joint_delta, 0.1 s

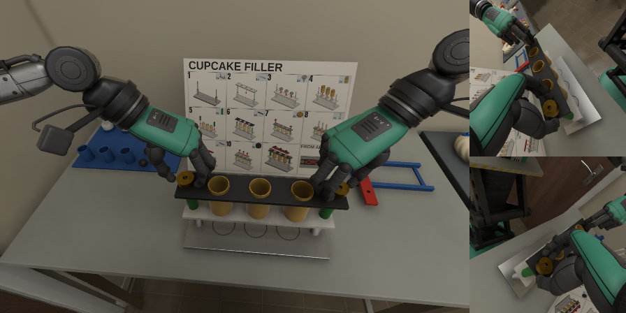R joints 94 56 -88 111 124 -77 -70, 372 -115 994, -1 0 -100, -52 86 1, 35, tips 15 22 124, 24 72 125, 6 71 125, -10 42 63, -21 39 58. L joints 81 78 -75 131 109 -62 -36, 345 155 993, -1 0 -100, -11 99 1, 35, tips 15 -22 124, 24 -72 125, 6 -72 125, -10 -41 62, -21 -39 57. Torso joints 270. Base. Head 11 43. Camera 123 16 1322, 65 14 -75, 19 -98 -2

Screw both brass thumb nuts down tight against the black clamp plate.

R501408501420522353305501t500500500i500500500m500499500r500500501l500501501 L501563497600322578824501t500500500i500500500m500500500r500500502l500500502 T499 B500500500
